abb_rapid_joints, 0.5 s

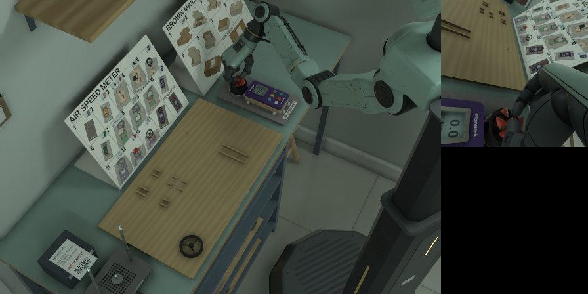R joints 1 38 65 38 -103 -84, 676 109 845, -1 0 -100, -4 100 0, 0, tips 23 41 129, 25 67 131, 8 54 76, -13 52 67. Torso joints 612. Base. Camera -490 780 2288, 52 -27 -81, -47 -88 -1
MoveAbsJ [1.2,38.4,65.0,38.1,-103.4,-84.1], vmax, fine, tool0;
g_MoveTo 0.1;
Set_thumb [22.6,41.0,128.9];
Set_index [24.8,66.8,130.9];
Set_middle [8.3,53.7,75.9];
Set_ring [-13.4,52.0,67.3];
Set_torso [612.4];
Set_base [0.0,0.0,0.0];

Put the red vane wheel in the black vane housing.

MoveAbsJ [1.2,37.8,64.6,37.8,-102.0,-85.2], vmax, fine, tool0;
Set_thumb [23.4,45.6,126.8];
Set_index [25.7,61.8,128.2];
Set_middle [8.2,53.6,76.2];
Set_ring [-13.3,51.7,67.7];
